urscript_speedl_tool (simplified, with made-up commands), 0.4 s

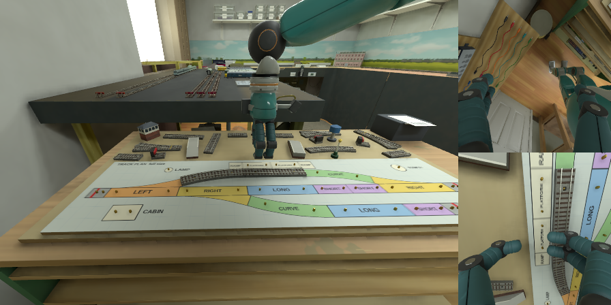R 75 209 362, 1 100 -9, 3 -9 -100, 36, tips 0 -28 130, 12 26 131, -12 26 131. L -388 -90 -228, 0 100 0, 79 0 61, 126, tips 0 75 145, 12 -74 147, -12 -74 147. Base. Head -43 30. Camera 252, 0 49 87, 100 0 0

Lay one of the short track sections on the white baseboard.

right: speedl(in_tool([-0.049, -0.216, -0.018, 0.07, 0.00, 0.00]), a=5)
right: rq_move(183)
right: set_thumb([0.000, 0.000, 0.000])
right: set_index([0.000, 0.000, 0.000])
right: set_middle([0.000, 0.000, 0.000])
left: speedl(in_tool([0.000, 0.000, 0.000, 0.00, 0.00, 0.00]), a=5)
left: rq_move(0)
left: set_thumb([0.000, 0.000, 0.000])
left: set_index([0.000, 0.000, 0.000])
left: set_middle([0.000, 0.000, 0.000])
set_base([0.000, 0.000, 0.000])
set_head([0.00, 0.00])
